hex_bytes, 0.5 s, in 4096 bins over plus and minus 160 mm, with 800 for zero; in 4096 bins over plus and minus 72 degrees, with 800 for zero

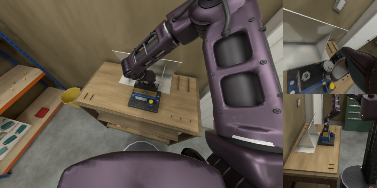R 30 413 352, -7 99 16, 90 0 43, 20, tips 12 17 104, 12 62 105, 5 38 53, -9 36 47, -18 35 42. Base. Head 0 57. Camera 624, 0 84 54, 100 0 0

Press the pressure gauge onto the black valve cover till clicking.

7F87FE81F800800800B287D463B8987B39C889D800800800800800800800800800800800800800800
